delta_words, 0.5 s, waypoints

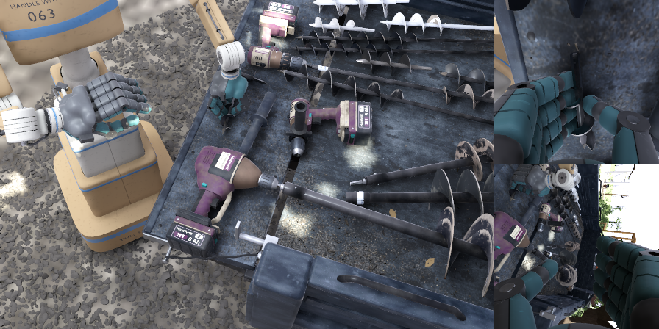R -262 1100 808, 85 32 42, 28 -95 16, 60, tips 0 -44 180, 43 41 184, 14 41 184, -14 41 184, -43 41 184. L -27 1552 1148, -2 100 -5, 95 1 -31, 7, tips 0 22 179, 43 -10 183, 14 -10 183, -14 -10 183, -43 -10 183. Camera 1581, 2 86 51, 100 -2 0

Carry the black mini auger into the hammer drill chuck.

R right 0 open 1t500500500i500501500m500499500r500500500l500499500 L left 1 up 38 near 4 ccw 1 tipleft 2 close 7t500490497i500505498m500505498r500505498l500505498
